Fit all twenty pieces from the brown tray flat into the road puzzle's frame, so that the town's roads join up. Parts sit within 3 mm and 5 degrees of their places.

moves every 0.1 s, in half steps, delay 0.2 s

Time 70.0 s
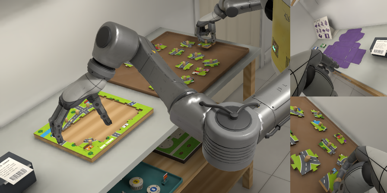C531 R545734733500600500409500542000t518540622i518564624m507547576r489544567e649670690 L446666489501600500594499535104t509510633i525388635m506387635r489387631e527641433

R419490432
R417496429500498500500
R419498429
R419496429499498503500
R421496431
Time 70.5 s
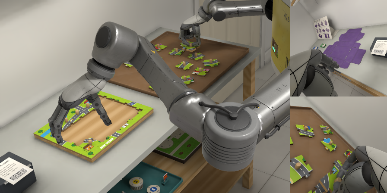C531 R525729717500600500409500540000t518540622i518564624m507547574r489544566e637682691 L446666489501600500594499535104t509510633i525388635m506387635r489387631e527641433

R421496431
R419496429500498500500
R419498429
R421498431499498503500
R419496429499498503500
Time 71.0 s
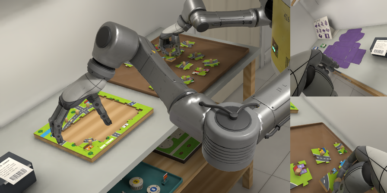C531 R502728698500600500408500539000t518540622i518564624m507547574r489544566e616692694 L446666489501600500594499535104t509510633i525388635m506387635r489387631e527641433

R419496429
R421498431500498500500
R422498430
R421496431499498503500
R419496429499498503500t499503500i501496498m500500499r500501499
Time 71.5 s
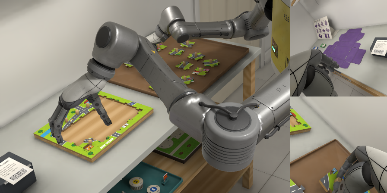C531 R482729681500600500408500538000t518540622i518564624m507547574r489544566e590700692 L446666489501600500594500535104t509510633i525388635m506387635r489387631e527641433

R421496428t499503500
R419496429501498502500t499503499
R421498431t500504498
R421498431t499504498
R421496431499498503500t499503499
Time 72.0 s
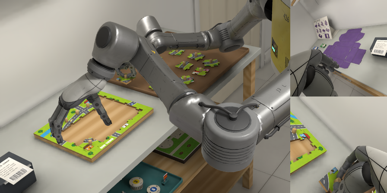C531 R459729662499600501407499537000t518539623i519564624m507547573r489545565e563705682 L446666489501600500594500535104t509510633i525388635m506387635r489387631e527641433

R421498431t499503499
R426502435t499503499e422490447
R446510450t499504499
R467518469499498503500t499504499
R486520487t499504499
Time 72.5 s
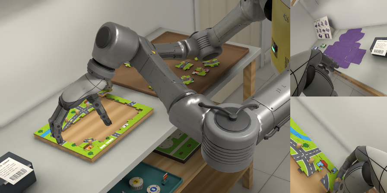C531 R435729642499600501407499536000t518539623i519564624m507547573r489545565e540705667 L446666489501600500594499535104t509510633i525388635m506387635r489387631e527641433

R499518498t499504499
R503512501t499503499
Rt499503499
Rt499504499
R503498501500500500500t499504499
